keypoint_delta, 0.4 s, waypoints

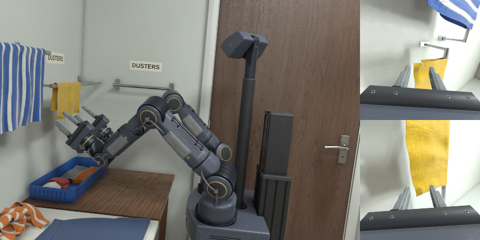R -430 206 1500, -80 -59 7, 59 -81 -5, 45. L -448 210 1305, -80 -59 7, 59 -81 -5, 42. Base. Camera 552, 1 13 99, 100 -8 0

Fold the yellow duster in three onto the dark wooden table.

R484490502500499501500499501 L483492503500500500500501500 B500500500
